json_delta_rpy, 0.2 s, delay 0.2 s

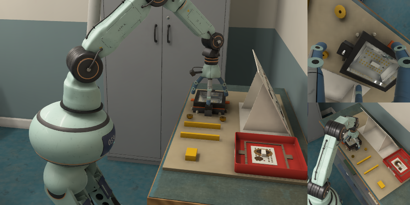R 435 314 88, 0 0 -100, -3 100 0, 142, tips 0 -86 145, 75 43 144, -74 43 145. Base. Camera 509 -1284 617, -19 92 -33, 98 20 1

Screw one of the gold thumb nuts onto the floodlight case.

{"arm": {"position": {"x": -6.2, "y": -7.4, "z": 4.0}, "rotation": {"roll": 0.3, "pitch": -0.2, "yaw": 9.4}, "grip": 0.88, "thumb": {"thumb_x": 0.0, "thumb_y": 1.5, "thumb_z": -0.4}, "index": {"index_x": -7.9, "index_y": -4.1, "index_z": 0.2}, "middle": {"middle_x": 6.5, "middle_y": -3.3, "middle_z": 0.0}}}
